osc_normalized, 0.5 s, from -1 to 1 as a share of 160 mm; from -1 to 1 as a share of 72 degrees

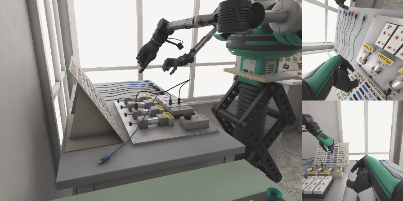R 298 -347 149, 50 62 -60, 85 -25 46, 14, tips 15 26 124, 15 67 126, 6 44 75, -10 40 66, -21 39 60. L 511 -151 200, 59 24 -77, 4 94 32, 15, tips 15 -26 124, 15 -68 125, 6 -43 74, -10 -40 66, -22 -39 59. Base. Camera 760 783 365, -29 -91 -31, -95 30 0

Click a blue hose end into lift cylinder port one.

[0.144, 0.081, -0.015, -0.038, 0.172, 0.000, 0.70, 0.000, 0.000, 0.000, 0.000, 0.000, 0.000, 0.000, 0.000, 0.000, 0.000, 0.000, 0.000, 0.000, 0.000, 0.000, 0.137, 0.483, -0.046, -0.015, 0.034, -0.056, 0.69, 0.000, 0.000, 0.000, 0.000, 0.000, 0.000, 0.000, 0.000, 0.000, 0.000, 0.000, 0.000, 0.000, 0.000, 0.000, 0.002, 0.001, 0.000]
